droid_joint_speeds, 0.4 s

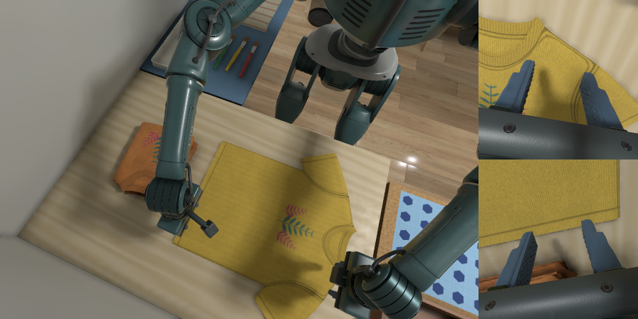R joints 90 19 -122 38 -65 71 -75, 630 -259 62, 0 -1 -100, 100 0 0, 50. L joints 89 3 -125 32 -60 72 -65, 630 127 63, 0 1 -100, 100 0 0, 51. Torso joints 398. Base. Camera 678 -109 684, -35 -13 -93, -39 92 1

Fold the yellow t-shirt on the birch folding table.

[-0.06, -0.04, 0.01, -0.09, 0.00, -0.01, -0.04, 0.55, -0.07, -0.06, 0.01, -0.13, 0.00, 0.00, -0.05, 0.54, 0.000, 0.000, 0.000, 0.000]
